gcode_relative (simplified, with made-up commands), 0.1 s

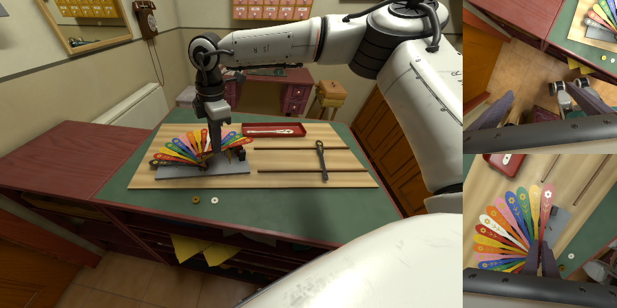R 508 -142 96, 0 0 -100, -100 -2 0, 8. L 382 308 291, 0 0 -100, 0 -100 0, 128. Base. Head -24 44. Camera 145 -33 430, 66 -29 -69, -41 -91 0

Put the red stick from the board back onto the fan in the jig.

T1 G91 G1 X0.1 Y0.2 Z-0.9 A0.0 B0.0 C0.0 S0.0
